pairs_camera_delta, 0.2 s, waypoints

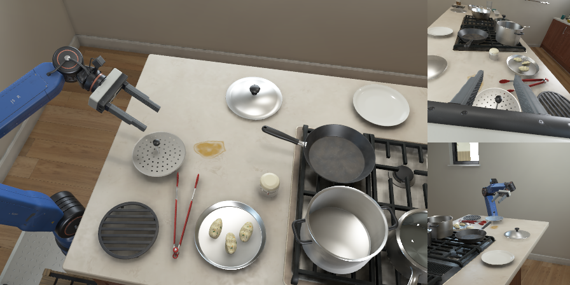R -192 -75 1154, 83 55 11, -42 74 -52, 70. Camera 2017, -1 -57 -82

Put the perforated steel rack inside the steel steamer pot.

position x=-22 y=+17 z=+30 rotation rx=+0.5 ry=+1.0 rz=+2.4
